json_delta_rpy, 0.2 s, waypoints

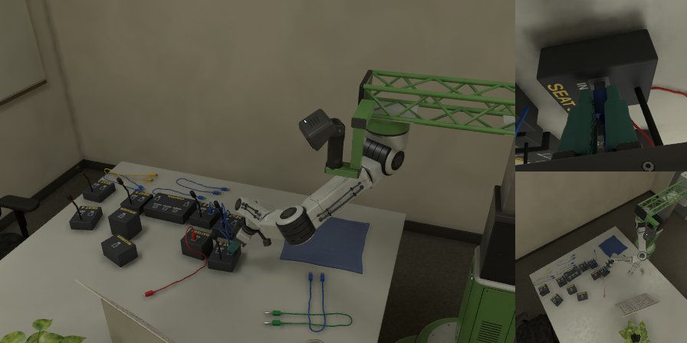R 844 80 78, 55 5 -84, -11 99 -1, 14. Base. Camera 180 1429 1314, 32 -79 -51, -93 -36 -3

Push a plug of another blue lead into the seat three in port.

{"arm": {"position": {"x": 0.2, "y": 0.3, "z": -14.4}, "rotation": {"roll": 0.0, "pitch": 0.1, "yaw": 0.0}, "grip": 0.00}, "base": {"forward": 0.0, "left": -0.6, "turn_left": 0.0}}
